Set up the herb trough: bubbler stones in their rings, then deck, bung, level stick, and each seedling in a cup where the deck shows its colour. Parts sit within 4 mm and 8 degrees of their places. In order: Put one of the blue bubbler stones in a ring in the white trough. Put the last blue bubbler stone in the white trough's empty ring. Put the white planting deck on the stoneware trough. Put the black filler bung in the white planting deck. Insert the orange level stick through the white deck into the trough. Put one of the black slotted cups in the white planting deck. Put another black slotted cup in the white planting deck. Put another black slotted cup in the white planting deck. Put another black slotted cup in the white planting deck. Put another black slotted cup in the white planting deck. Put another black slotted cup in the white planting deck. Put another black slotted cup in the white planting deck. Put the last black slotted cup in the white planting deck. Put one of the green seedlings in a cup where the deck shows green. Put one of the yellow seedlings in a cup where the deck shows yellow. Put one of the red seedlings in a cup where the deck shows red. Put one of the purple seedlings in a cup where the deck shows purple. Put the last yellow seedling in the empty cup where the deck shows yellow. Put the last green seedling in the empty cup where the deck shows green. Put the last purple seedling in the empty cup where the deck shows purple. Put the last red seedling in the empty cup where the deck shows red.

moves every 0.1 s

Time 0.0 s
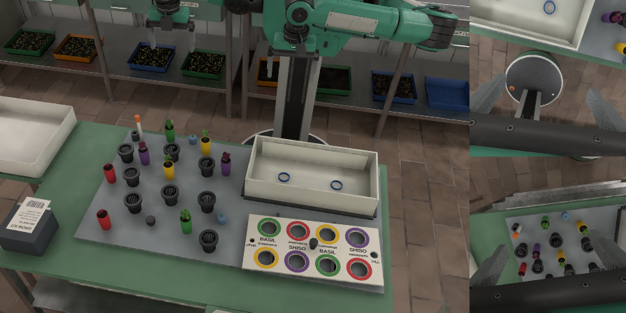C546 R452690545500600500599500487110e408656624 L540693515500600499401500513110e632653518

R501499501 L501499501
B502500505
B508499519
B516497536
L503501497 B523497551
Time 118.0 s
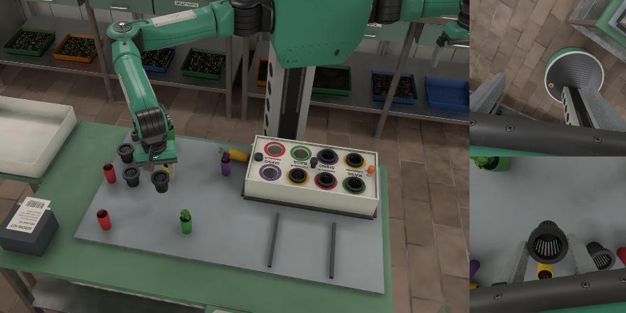C546 R449744463500600499401499483052e416684550 L664693535500600500402500483110e728672595

R549481518e504494493
R549481518e505495490
R550482517e507495486
R551483517501500500500e510493481
R550487518
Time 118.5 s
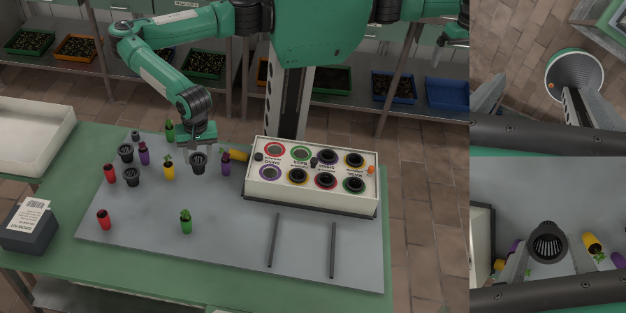C546 R476734472500600500401500483052e418681545 L664693535500600500402500483110e727672594

R552488518500500500500
R552490518
R552492518
R551496517e520492472
R552497517
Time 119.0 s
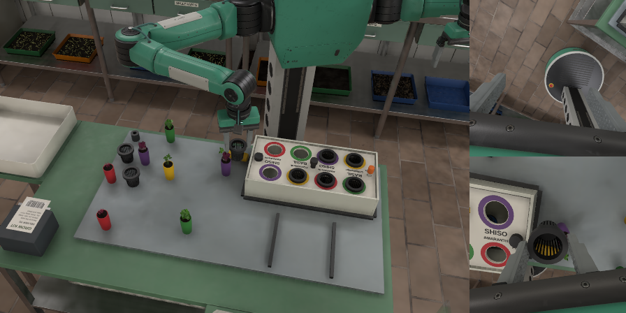C546 R505730481500600500401500483052e427678531 L664693535500600500402500483110e727672595

R552499518500500500500
R551501518
R551502518
R551502518e537493468
R549504517
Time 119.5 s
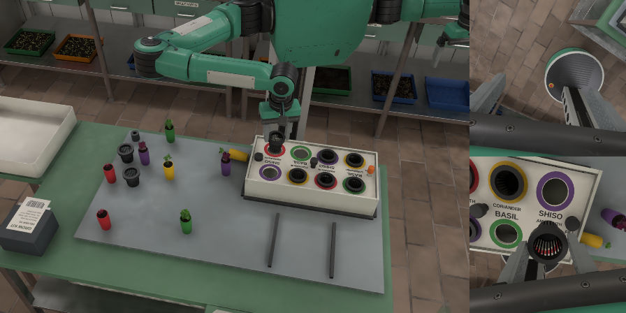C546 R534731491500600500401500483052e444675514 L664693535500600500402500483110e727672594

R547507516
R538510513500500500500
R528513510
R515513506
R504511503
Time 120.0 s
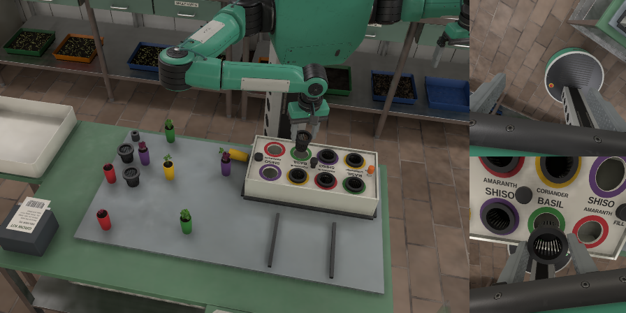C546 R553737497499600500401499483052e461676503 L665693535500600500402500483110e727672595

R500506501
hold
hold
hold
hold
R498500501
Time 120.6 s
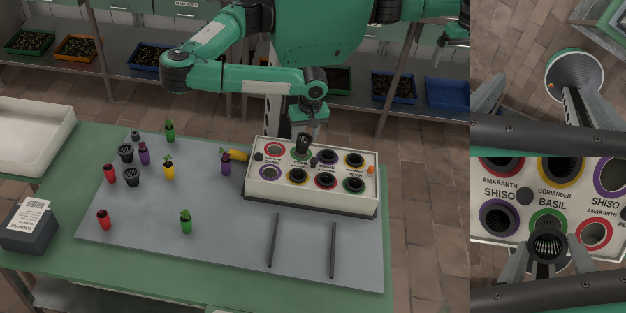C546 R553739497500600500401500483052e461677503 L665693535500600500402500483110e728672595

R497500501
hold
hold
hold
R499504500
R499509500
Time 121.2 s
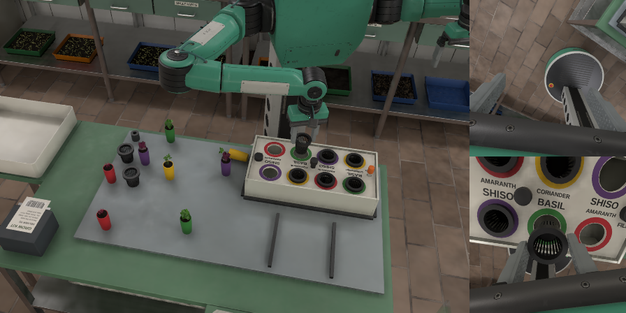C546 R553740497500600500401500483052e461678503 L665693535500600500402500483110e728672595

R500513500
R499515500
R499517501
R499518501e501507499
R499516501
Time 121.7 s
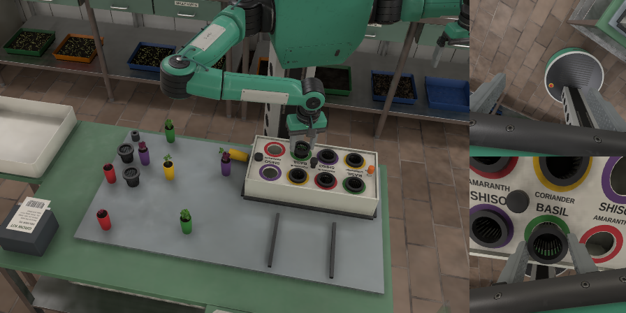C546 R553749496500600500401500483052e461682502 L665693535500600500402500483110e728672595

R499512500
R500507501
R500503501
R499501501
hold
hold
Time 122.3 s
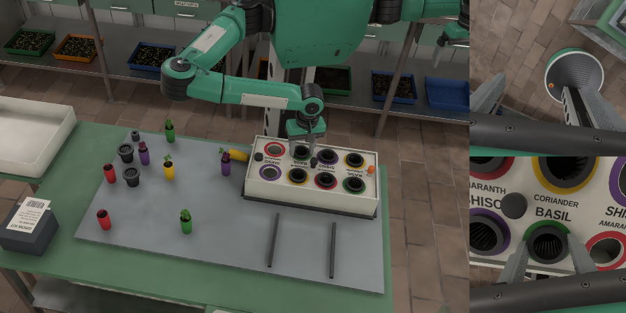C546 R553753496500600500401500483052e461684502 L665693535500600500402500483110e728672595

R499500501500500500511
hold
hold
hold
R497494501
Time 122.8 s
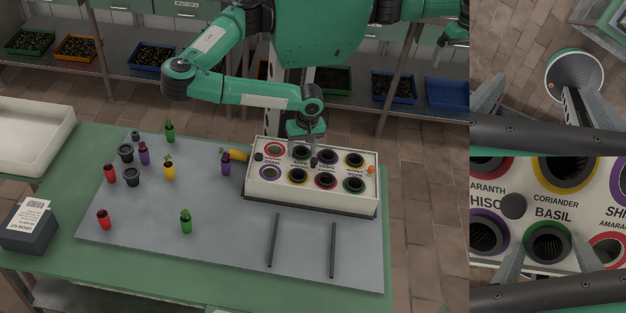C546 R553753496500600500401500483063e461684502 L665693535500600500402500483110e728672595

R495486500
R485480499500499500500
R471480498
R458483497500498500500
R450487496500497500500e459494530
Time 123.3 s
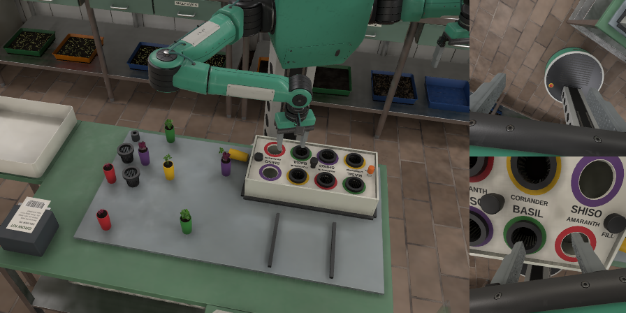C546 R541744495500600500402500481063e450680509 L665693535500600500402500483110e728672595

R446491496500497500504e458495535
R445494495500497500500
R446496495500497500500
R445496494500497500500
R445497495500496500500
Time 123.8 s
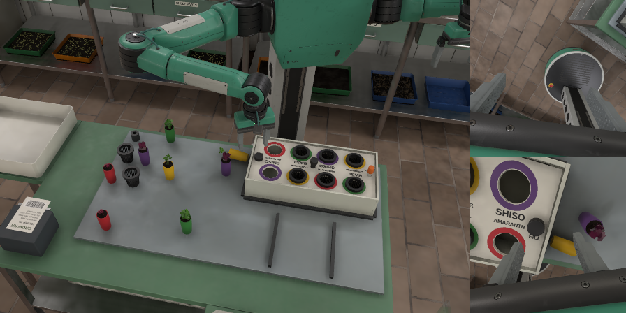C546 R511741491500600500403500476067e427681531 L664693535500600500402500483110e728672595

R446498495500496500500
R446499494500496501500
R446500494500496501500
R446500495500496500500
R447500495500496500500
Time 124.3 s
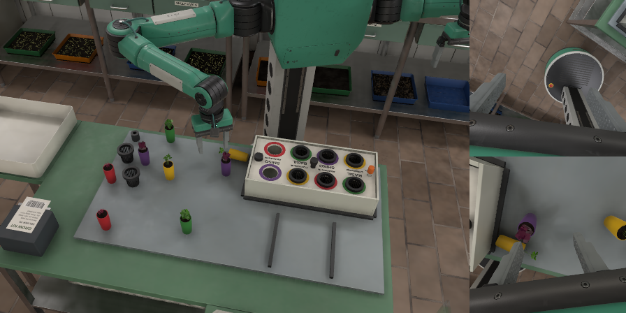C546 R481741488500600500405500468067e414684553 L664693535500600500402500483110e727672594

R446500494500496500500
R446500494500496500500
R446501495499497501500
R447501495499497501500
R447501494500497500500
